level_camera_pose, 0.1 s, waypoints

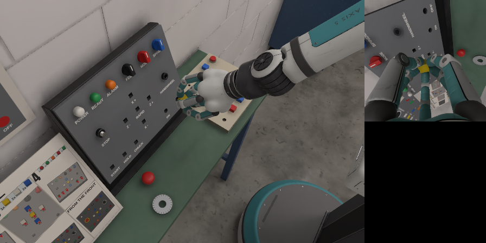R 31 586 462, -63 72 29, -31 11 -95, 17, tips 0 -17 146, 15 -5 146, 10 13 146, -10 14 146, -18 -6 147. Base. Camera 831, 3 83 56, 100 -4 0
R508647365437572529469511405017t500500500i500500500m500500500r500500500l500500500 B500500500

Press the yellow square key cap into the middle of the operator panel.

R503649362431563535467516407003t500515491i483497491m485493492r511483488l522508486
